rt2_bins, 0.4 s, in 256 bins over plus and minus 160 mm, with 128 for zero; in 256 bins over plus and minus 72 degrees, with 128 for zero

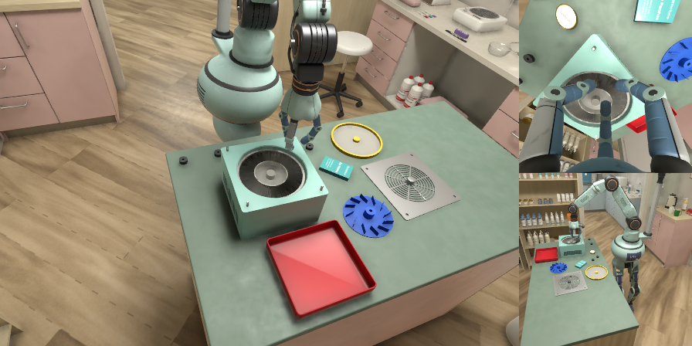R -85 -503 1039, 0 0 -100, 26 -97 0, 34, tips 0 -25 147, 22 13 147, -21 13 146. Base. Camera -414 -1019 1560, 29 61 -74, 93 -35 7

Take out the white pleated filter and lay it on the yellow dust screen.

0 69 108 112 128 128 128 194 128 128 128 128 128 128 128 128 128 128 128 128
